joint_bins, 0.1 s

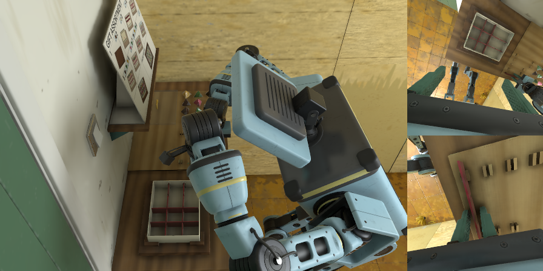R joints 115 72 -89 137 84 -88 -21, 363 -294 26, -1 0 -100, 100 -6 -1, 20. L joints 151 29 -72 91 -61 109 -99, 451 112 371, 3 -16 -99, 11 -98 16, 110. Torso joints 314. Camera 473 723 1150, -4 -69 -72, -100 7 -1

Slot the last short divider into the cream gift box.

128 128 128 128 128 128 128 47 128 128 128 128 128 128 128 255 128
